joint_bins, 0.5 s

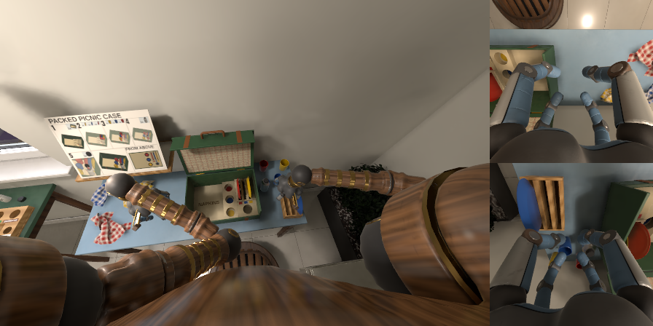R joints 76 68 -133 129 35 -71 28, 436 -276 225, 18 1 -98, 73 67 14, 39, tips 0 -29 179, 29 0 179, 0 29 179, -29 0 179. L joints 107 -31 -64 134 -30 -115 -105, 389 375 298, 0 0 -100, -71 71 0, 65, tips 0 42 179, 42 0 179, 0 -42 179, -42 0 179. Torso joints 633. Base. Camera 104 -12 1083, 53 -7 -84, -13 -99 0

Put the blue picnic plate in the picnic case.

156 147 109 128 123 156 113 51 128 128 128 128 128 128 128 128 128 128 128 128 128 128 128 128 128 128 128 85 128 128 128 128 128 128 128 128 128 128 128 128 128 128 128 128
